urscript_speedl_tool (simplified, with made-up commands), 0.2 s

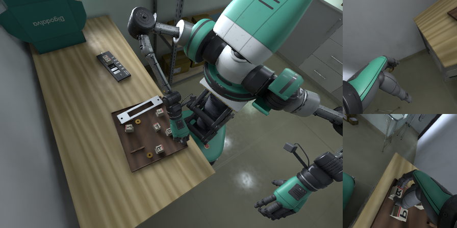R 115 743 302, 1 100 0, 45 0 -89, 32, tips 15 23 124, 24 70 126, 6 70 125, -10 40 66, -22 39 59. L 402 611 35, 0 100 0, 73 0 69, 96, tips 15 12 123, 21 -106 124, 4 -106 125, -13 -107 122, -28 -104 102. Base. Camera 786, 8 86 50, 100 -9 0

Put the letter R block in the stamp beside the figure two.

right: speedl(in_tool([0.000, 0.000, 0.017, 0.00, 0.00, 0.00]), a=5)
right: rq_move(217)
right: set_thumb([0.007, 0.007, -0.005])
right: set_index([0.000, 0.013, -0.005])
right: set_middle([0.000, 0.009, -0.005])
right: set_ring([0.000, 0.000, 0.000])
right: set_little([0.000, 0.000, 0.000])
left: speedl(in_tool([0.000, 0.000, 0.000, 0.00, 0.00, 0.00]), a=5)
left: rq_move(0)
left: set_thumb([0.000, 0.000, 0.000])
left: set_index([0.000, 0.000, 0.000])
left: set_middle([0.000, 0.000, 0.000])
left: set_ring([0.000, 0.000, 0.000])
left: set_little([0.000, 0.000, 0.000])
set_base([0.000, 0.000, 0.00])
